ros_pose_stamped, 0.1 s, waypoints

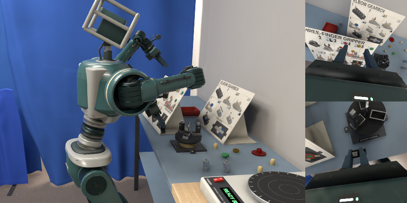R 330 49 97, 47 -16 -87, -31 -95 0, 19. L 443 279 371, 70 -12 -70, -17 -99 1, 50. Base. Camera -362 -1305 580, 41 88 -23, 91 -42 3
right_pose: {position: {x: 0.3305, y: 0.0487, z: 0.0967}, orientation: {x: 0.954, y: -0.152, z: 0.256, w: 0.042}}
right_gripper: {position: 0.0192}
left_pose: {position: {x: 0.4426, y: 0.2787, z: 0.3710}, orientation: {x: 0.920, y: -0.077, z: 0.383, w: 0.036}}
left_gripper: {position: 0.0500}
base: {forward: 0.0000, left: 0.0000, turn_left: 0.000}

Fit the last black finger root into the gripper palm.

right_pose: {position: {x: 0.3328, y: 0.0489, z: 0.1438}, orientation: {x: 0.966, y: -0.029, z: 0.258, w: 0.009}}
right_gripper: {position: 0.0003}
left_pose: {position: {x: 0.4427, y: 0.2788, z: 0.3712}, orientation: {x: 0.921, y: -0.077, z: 0.379, w: 0.035}}
base: {forward: 0.0003, left: -0.0004, turn_left: 0.000}
